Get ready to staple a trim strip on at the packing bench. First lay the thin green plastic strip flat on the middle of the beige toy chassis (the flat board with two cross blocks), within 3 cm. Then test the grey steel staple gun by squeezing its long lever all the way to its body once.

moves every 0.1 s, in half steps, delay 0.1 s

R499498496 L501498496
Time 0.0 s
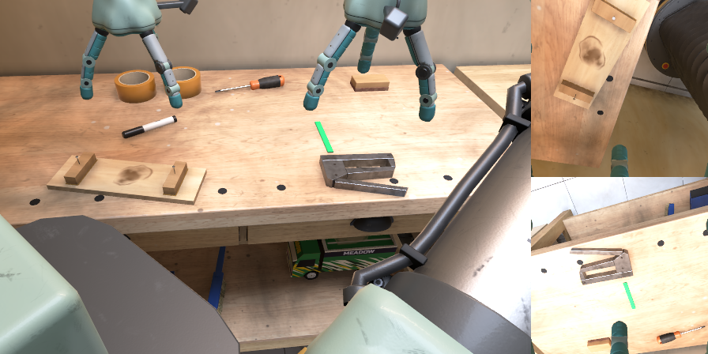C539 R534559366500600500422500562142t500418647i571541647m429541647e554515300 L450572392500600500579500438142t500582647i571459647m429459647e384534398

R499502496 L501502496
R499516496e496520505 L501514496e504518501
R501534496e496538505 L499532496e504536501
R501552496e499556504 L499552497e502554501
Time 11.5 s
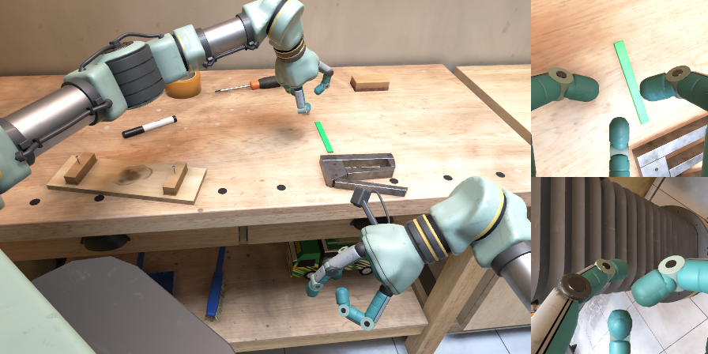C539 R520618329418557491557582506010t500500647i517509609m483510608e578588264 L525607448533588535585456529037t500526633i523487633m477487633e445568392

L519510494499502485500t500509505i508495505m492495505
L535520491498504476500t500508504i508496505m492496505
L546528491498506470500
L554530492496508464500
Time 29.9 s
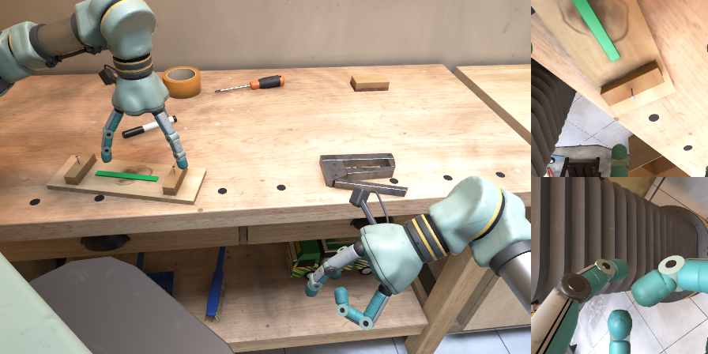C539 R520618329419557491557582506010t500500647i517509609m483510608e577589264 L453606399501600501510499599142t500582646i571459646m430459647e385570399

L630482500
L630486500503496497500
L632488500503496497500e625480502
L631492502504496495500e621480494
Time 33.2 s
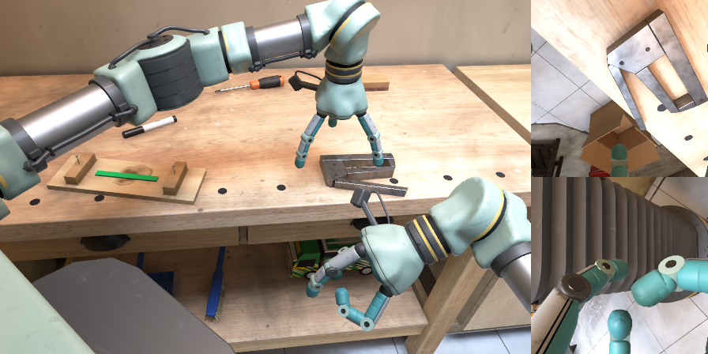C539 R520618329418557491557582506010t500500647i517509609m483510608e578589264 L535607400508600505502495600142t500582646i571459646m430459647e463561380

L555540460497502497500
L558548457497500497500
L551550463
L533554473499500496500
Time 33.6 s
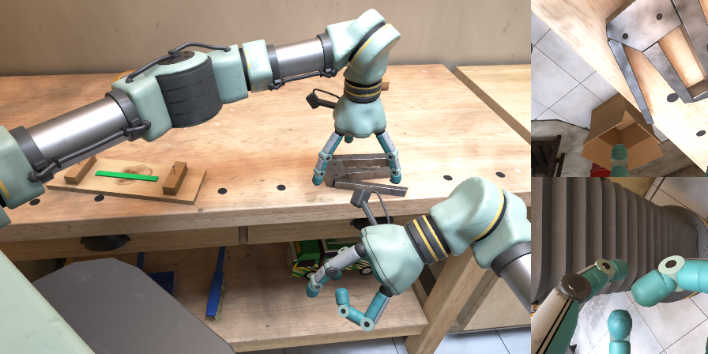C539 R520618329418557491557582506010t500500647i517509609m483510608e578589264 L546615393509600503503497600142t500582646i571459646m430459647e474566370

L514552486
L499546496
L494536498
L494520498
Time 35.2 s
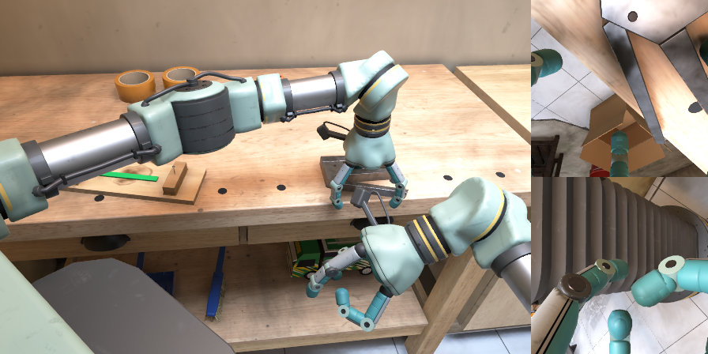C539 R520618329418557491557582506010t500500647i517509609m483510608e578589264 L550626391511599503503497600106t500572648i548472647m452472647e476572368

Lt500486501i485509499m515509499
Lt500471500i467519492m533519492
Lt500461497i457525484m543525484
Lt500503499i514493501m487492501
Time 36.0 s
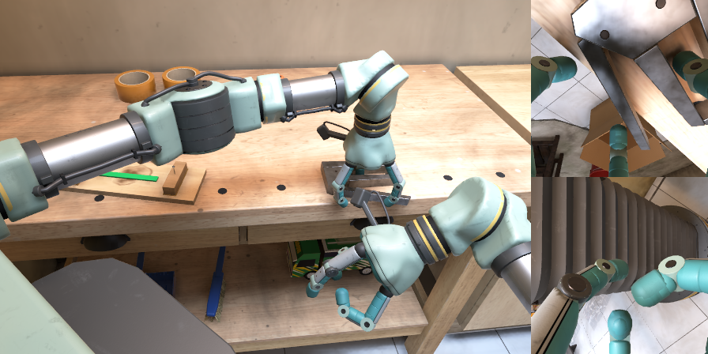C539 R520618329418557491557582506010t500500647i517509609m483510608e578589264 L550626391511599503503497600098t500555646i549472647m450470647e476572368

Lm504503500
Li498501500
hold
hold
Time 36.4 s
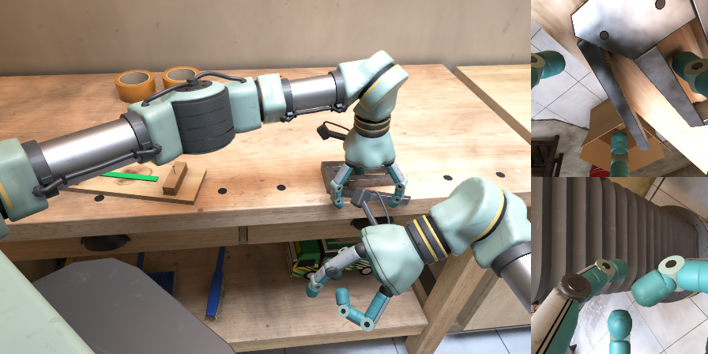C539 R520618329418557491557582506010t500500647i517509609m483510608e578589264 L550626391511599503503497600096t500556647i548472647m451472647e476572368

hold
Lt500500501
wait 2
Lt500496500i496503500m504503500
hold
Li496503500m504502500
Lt500502500i495502500m504502500
Li495502500m504502500
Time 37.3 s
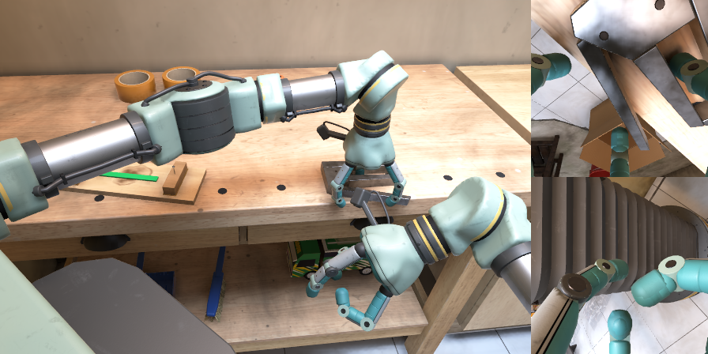C539 R520618329418557491557582506010t500500647i517509609m483510608e578589264 L550626391511599503503497600088t500553647i544475647m455474647e476572368

Li495502500m504502500
Li496503500m504502500
Lt500501500i496503500m504502500
Li496503500m504503500
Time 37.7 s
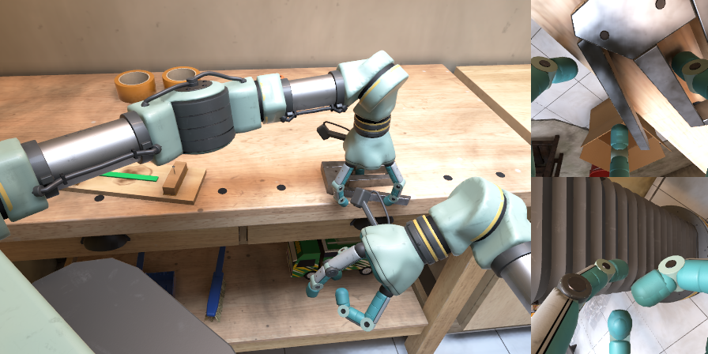C539 R520618329418557491557582506010t500500647i517509609m483510608e578589264 L550626391511599503503497600083t500555647i540477647m459476647e476572368

Li496502500m504503500
Li496502500m504503500
Li496502500m505502500
Li496503500m505502500
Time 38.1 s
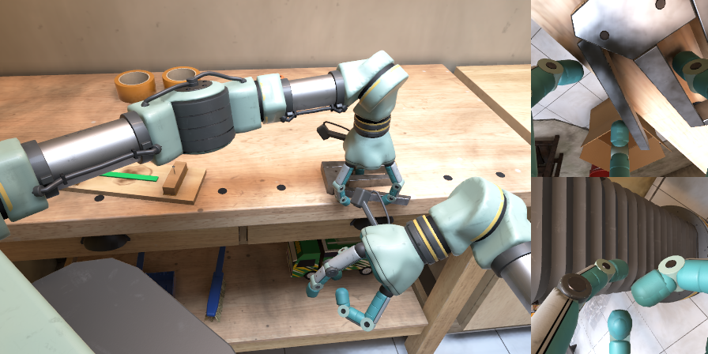C539 R520618329418557491557582506010t500500647i517509609m483510608e578589264 L550626391511599503503497600076t500556647i535479647m464479647e476572368

Li496503500m505503500
Li496503500m504503500
Li496503500m504503500
Li496504500m505503500
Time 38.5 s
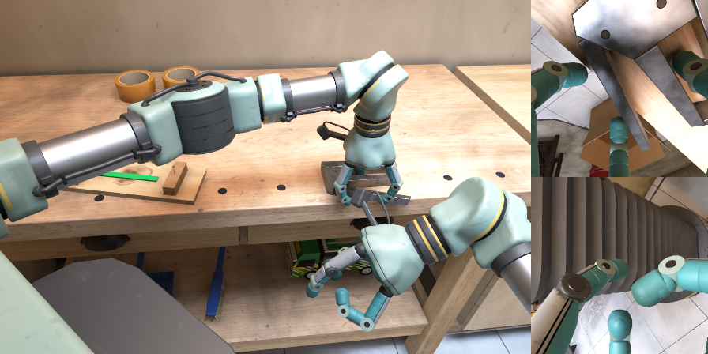C539 R520618329418557491557582506010t500500647i517509609m483510608e578589264 L550626391510599503503497600070t500556647i531481647m468481647e476572368

Li496504500m505503500
Li495504500m505504500
Lm505504500
Li495505499m505504499
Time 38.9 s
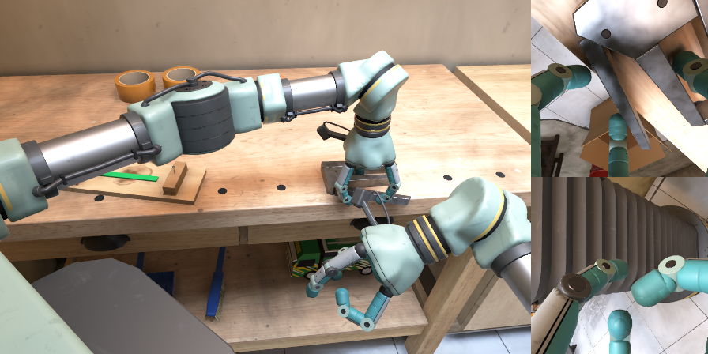C539 R520618329418557491557582506010t500500647i517509609m483510608e577589264 L550626391510599503503497600066t500556647i529482647m472482647e476572368

Li495505499m506505499
Li495504500
Li495503500m505505500
Li495502500m505504500
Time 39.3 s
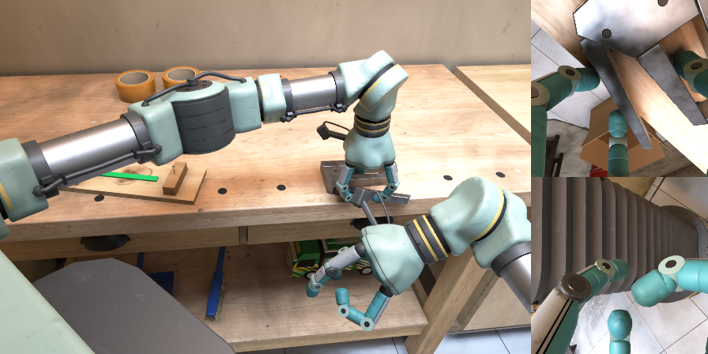C539 R520618329418557491557582506010t500500647i517509609m483510608e578589264 L550626391511599503503497600057t500557647i522487647m477485647e476572368

Li495503500m505505500
Li495503500m506505499
Li495503500m506505499
Li495503500m506506499
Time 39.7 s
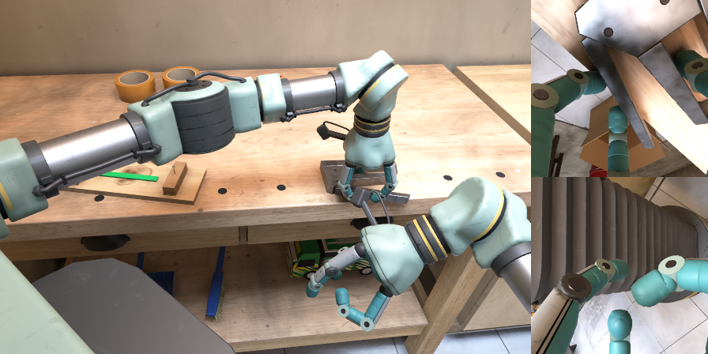C539 R520618329418557491557582506010t500500647i517509609m483510608e578589264 L550626391511599503503497600051t500558647i517490647m481487648e476572368

Li495503500m506506499
Li500500499m506506499
Lm507506499
Lm507506498
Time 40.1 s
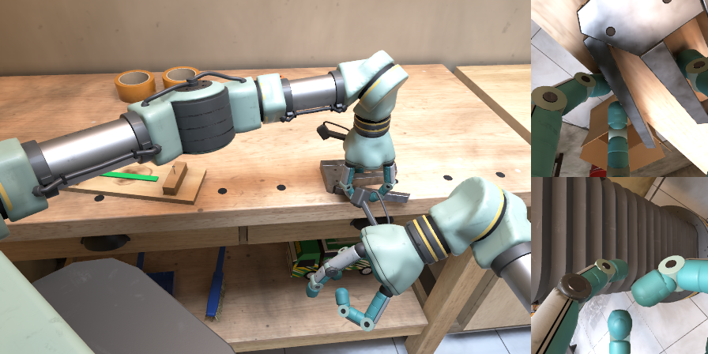C539 R520618329418557491557582506010t500500647i517509609m483510608e578589264 L550626391511599503503497600046t500559647i514492647m485489648e476572368

Lm507506498
Lm507507498
hold
Lm507507498
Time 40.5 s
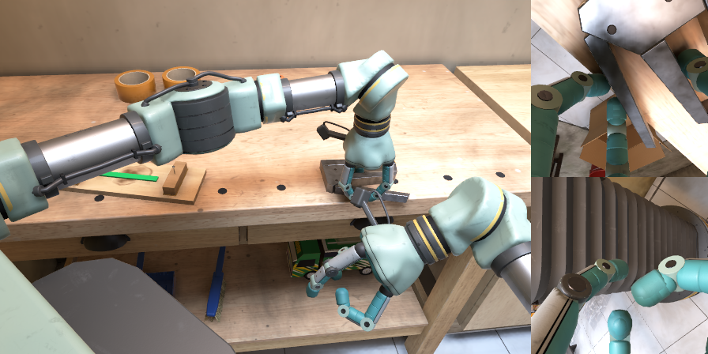C539 R520618329418557491557582506010t500500647i517509609m483510608e578589264 L550626391511599503503497600045t500559647i515491646m490491648e476572368

Lt500489500i493504497m510509494
Lt500474498i478513486m524518481
Lt500461493i467519473m534524465
Lt500457490i469519471m532525463
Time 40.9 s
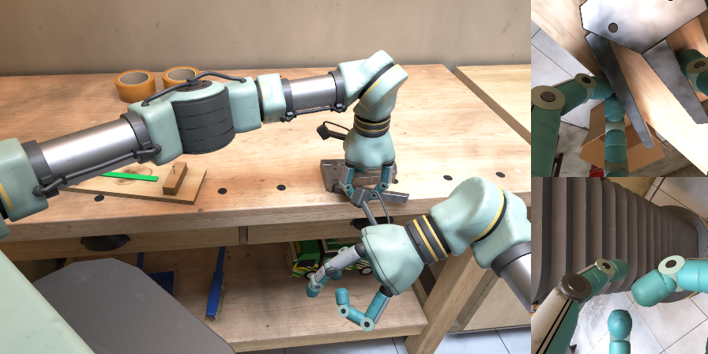C539 R520618329418557491557582506010t500500647i517509609m483510608e578589264 L550626391511599503503497600036t500558647i510493644m497492646e476572368

Lt500457490i469519471m530525465
Lt500458490m531525464
hold
hold
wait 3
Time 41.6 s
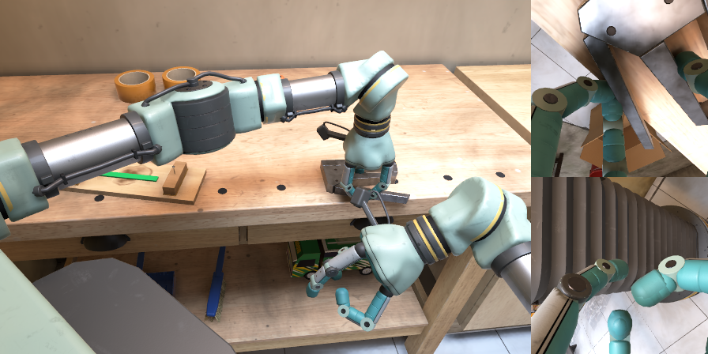C539 R520618329418557491557582506010t500500647i517509609m483510608e578589264 L550626391510599503503497600035t500556646i508492644m499492645e476572368

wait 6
L491476497
L485458495
L469450485
L450456474
L429466462
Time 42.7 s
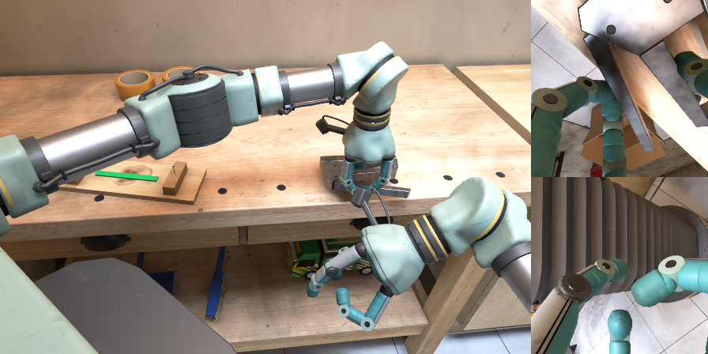C539 R520618329418557491557582506010t500500647i517509609m483510608e578589264 L547621390511599502503497600035t500556646i508492644m499492645e470570374

L411478453500498500500
L399488445
L391494442
L390494439502498501500
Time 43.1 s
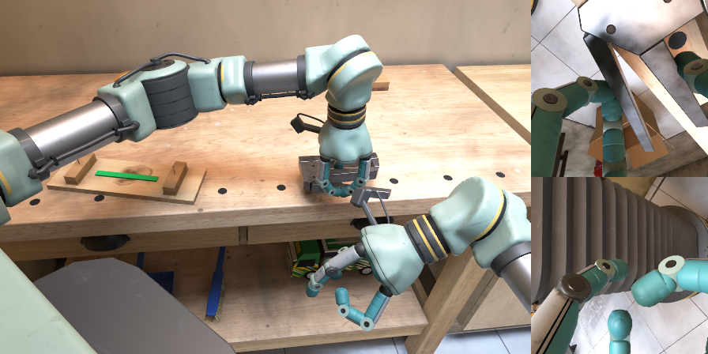C539 R520618329418557491557582506010t500500647i517509609m483510608e578589264 L535618383511599502503497600035t500556646i508492644m499491645e459572384

L388494439
L388496439
L388496439499498502500
L388496439499496502500
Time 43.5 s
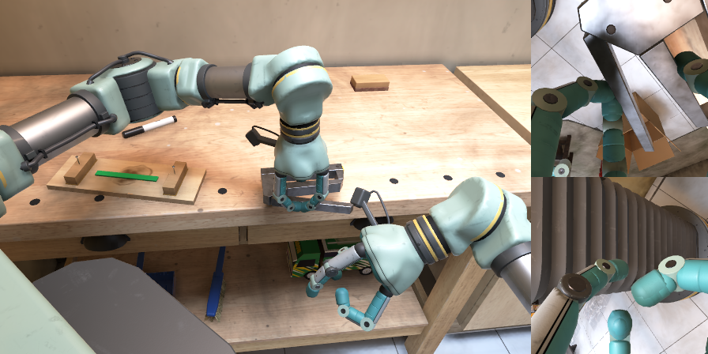C539 R520618329418557491557582506010t500500647i517509609m483510608e578589264 L516618373511599503502497600035t500556646i508492644m499491645e444575393

L388494439e442522520
L390494439
L390494439500498500500
L396502441
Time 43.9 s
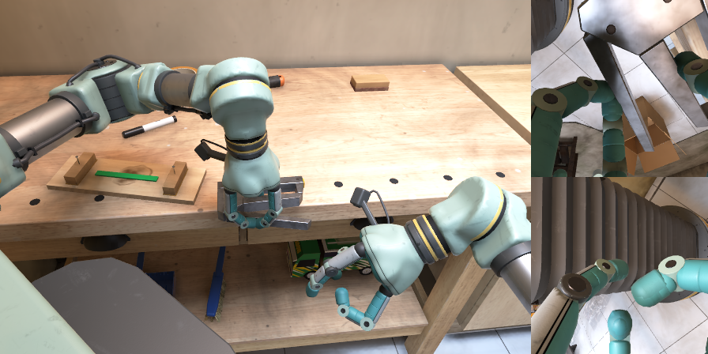C539 R520618329418557491557582506010t500500647i517509609m483510608e578589264 L496618362511599503500497600035t500556646i508492644m499491645e433578397

L406518447
R497502503 L426538459
R493512514 L456556476
R485524531 L479560493
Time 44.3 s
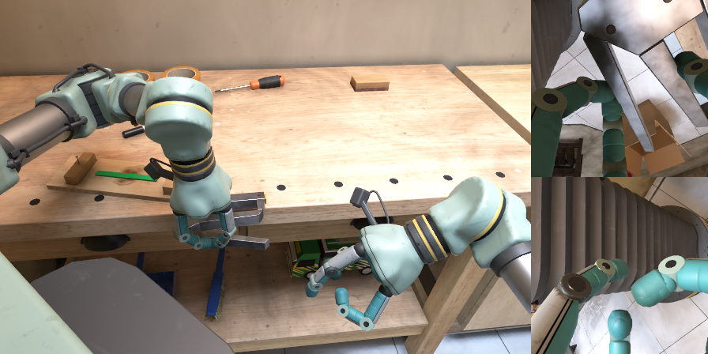C539 R520618329418557491557582506010t500500647i517509609m483510608e577589265 L478622353511599503499497600035t500556646i508492644m499491645e424585398

R477538547 L493552508
R472546556 L496536518
R465552557 L496516522
R462548554501498498500 L494502521
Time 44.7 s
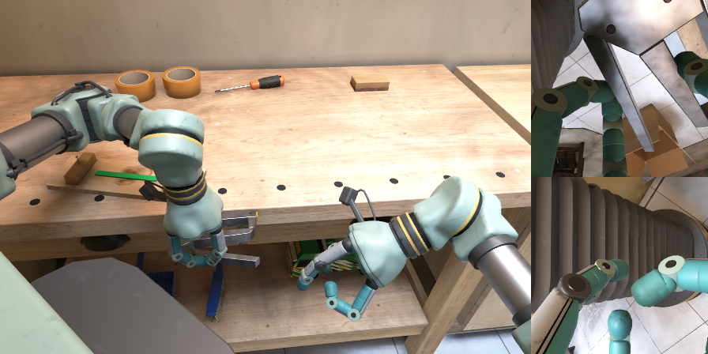C539 R517624336418557491557582506010t500500647i517509609m483510608e575592272 L477631354511599502499498600035t500556646i508492644m499491645e421590398

R459542545 L496494518
R462534535 L495494520t500461491
R465526526 L496494522i470523470
R471518517500502500500 L496494522m532529462
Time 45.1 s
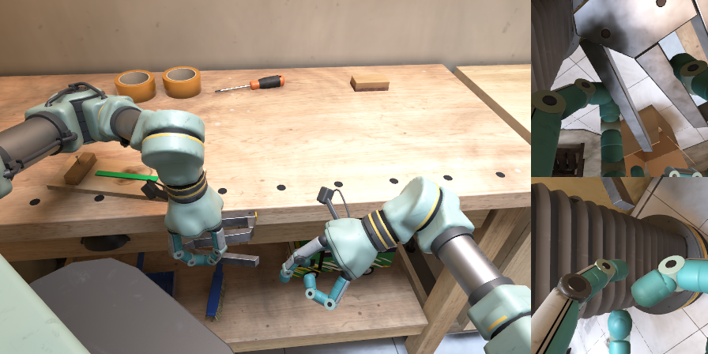C539 R510633345419558490557582507010t500500647i517509609m484510608e568597282 L476632356510599502500498600036t500552646i507488644m498488646e417591398

R481508510
L496492518
hold
hold
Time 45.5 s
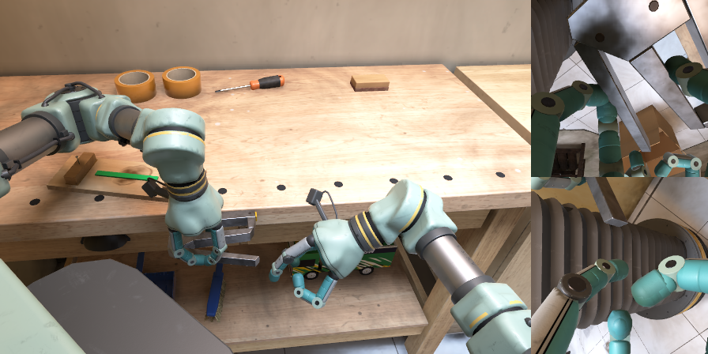C539 R507635347419557491557582506010t500500647i517509609m483510608e567598284 L476632357510599501500499600037t500548646i507486644m498485646e417591398

hold
hold
R495498502
hold
R495498502
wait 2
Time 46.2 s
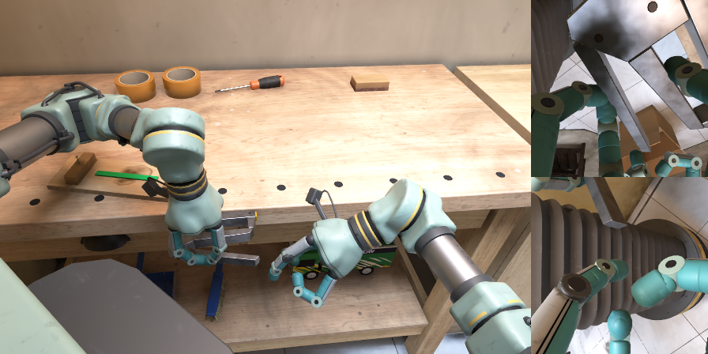C539 R507635347419557491557582506010t500500647i517509609m483510608e567599284 L476632357510599501500499600037t500548646i507486644m498485646e417591398

R483498500
R467498499
R451498500
R447500500
R458500511
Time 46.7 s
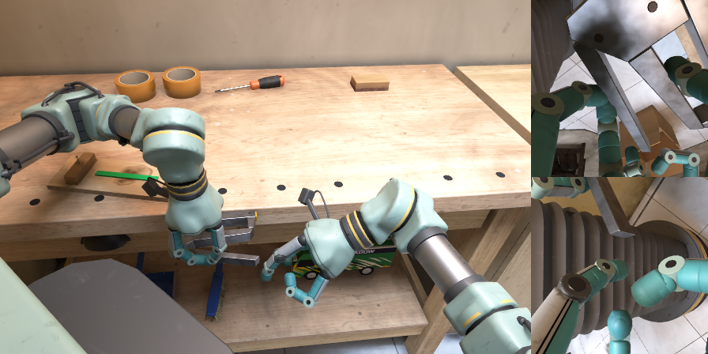C539 R502635347419557490557582506010t500500647i517509609m483510608e566600285 L476632357510599501500499600037t500548646i507486644m498485646e417591398

R472498520 L497494516
R486496527
R495496526 L496494518
R499498525 L495492520
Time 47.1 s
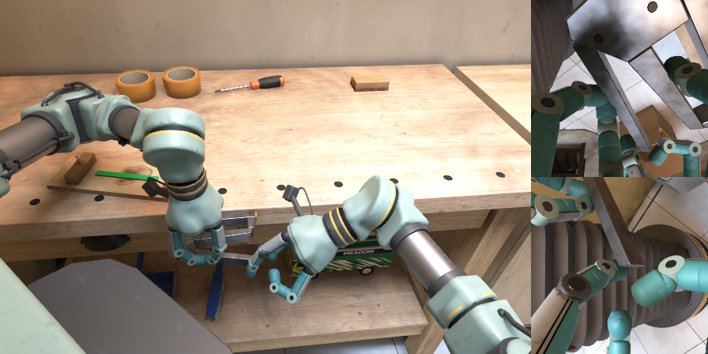C539 R497635350419557491557582506010t500500647i517509609m483510608e563601289 L476633357510599501500499600037t500548646i507485645m498484646e416591398

R500498523 L494492521
R501496528 L494492521
R500496530 L494492523
R499496533t500501499 L494494523
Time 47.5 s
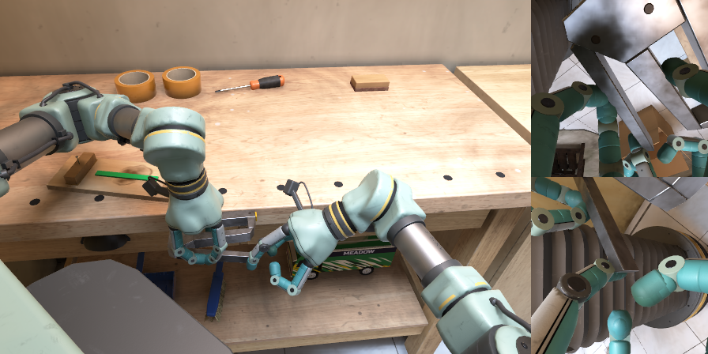C539 R498635352419557490557582506010t500499647i517509609m483510608e562600291 L476632358510599501500499600035t500546646i507486644m497485646e416591398

R498496535 L493494525
R499494538
R499494538 L493492525t500468489i467530467m538535459
R499494538
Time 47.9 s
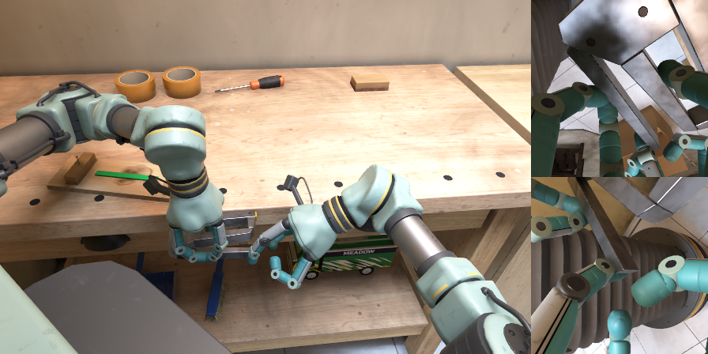C539 R498635356418557489557582506010t500500647i517509609m483510608e560599295 L477632359510599501500499600032t500542646i506486644m497486647e414591398

R499494540 L493494525t500469488i466530466m539535457
R497492537t500501499 Lt500469488i466531464m541535455
R497492537 L494494523
R498492535 L494494523t500469488i465531463
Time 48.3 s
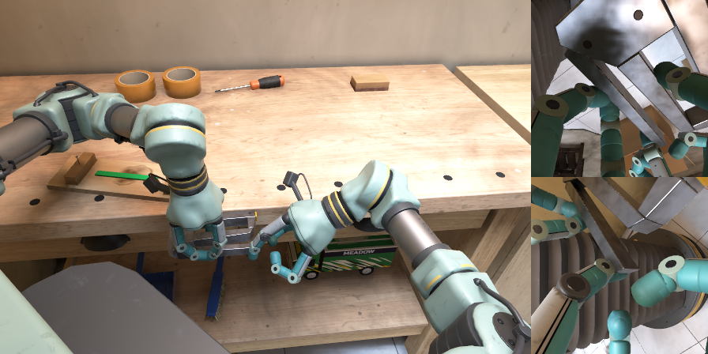C539 R498635358419557489557582506010t500500647i517509609m483510608e558598297 L476632359510599501500499600029t500539646i505486646m496487649e414591398

R498492535
L492496523
Li465532462m542535453
R497492531 Lt500470487i464533461m542535452
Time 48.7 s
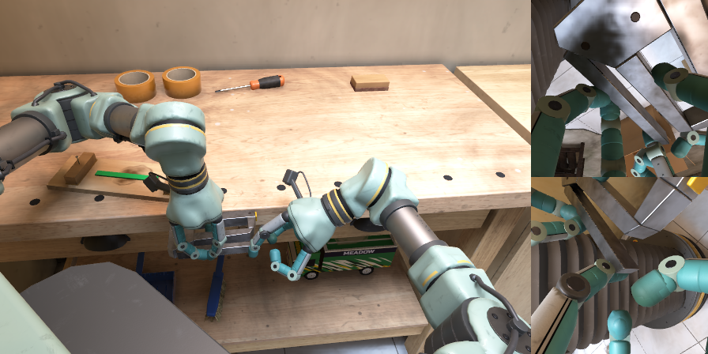C539 R498635359418557489557582506010t500501646i517509609m483510608e558598298 L476632360510599501500499600028t500537646i504486646m495487650e413590399

hold
hold
R499492533t500499501 L494496523
R498492535 L493496525
R497492537 L494496530
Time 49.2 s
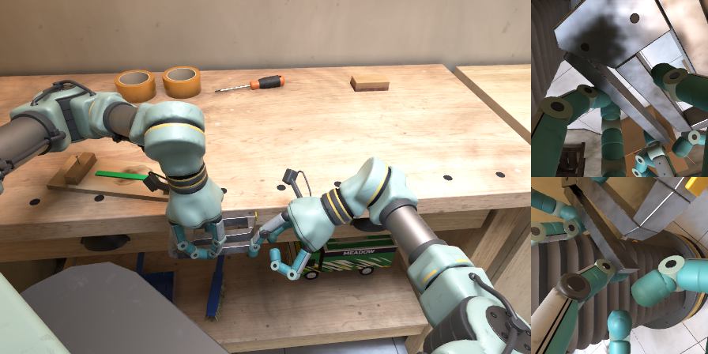C539 R498635359419557489556582506010t500501646i517509609m483510608e557598299 L476632360510599501501499600028t500537645i503486647m495487650e412590399

R497494539 L494498530
R497494539 L493498531
R496494541 L493498531
R497502508498500499500 L497498508498500499500
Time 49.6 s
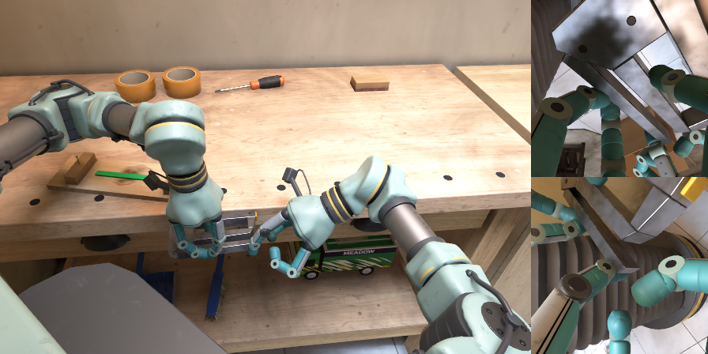C539 R498634360419557488557582506011t500501646i517509609m483510608e556597300 L476632360510599501501499600027t500534645i503484647m494486650e412590399

Rt500498501
hold
hold
Rt500498500
